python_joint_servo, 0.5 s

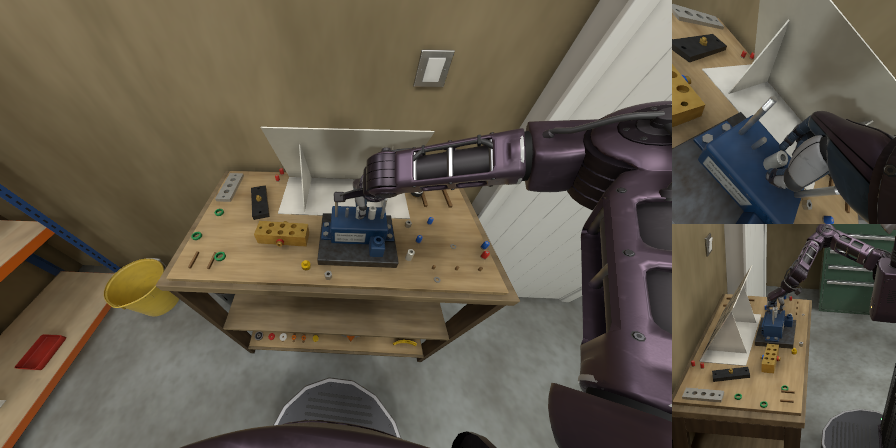R joints 109 25 -119 107 61 -55 82, 533 -10 136, 1 -1 -100, 97 23 1, 17, tips 13 18 105, 13 60 106, 6 36 61, -8 35 52, -18 34 47. Torso joints 660. Base. Head 6 49. Camera 129 7 538, 65 7 -75, 11 -99 0
arm.servo_j([1.906, 0.430, -2.068, 1.861, 1.063, -0.957, 1.436])
arm.gripper.move(0.017)
arm.move_thumb(0.013, 0.018, 0.105)
arm.move_index(0.013, 0.060, 0.106)
arm.move_middle(0.006, 0.036, 0.061)
arm.move_ring(-0.008, 0.035, 0.052)
arm.move_little(-0.018, 0.034, 0.047)
torso.move(0.660)
base.move(0.000, 0.000, 0.000)
head.move(0.106, 0.854)

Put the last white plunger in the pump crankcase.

arm.servo_j([2.075, 0.571, -2.029, 1.956, 1.249, -1.008, 1.298])
arm.gripper.move(0.018)
arm.move_thumb(0.012, 0.018, 0.105)
arm.move_index(0.012, 0.061, 0.105)
arm.move_middle(0.005, 0.037, 0.062)
arm.move_ring(-0.008, 0.034, 0.055)
arm.move_little(-0.018, 0.033, 0.050)
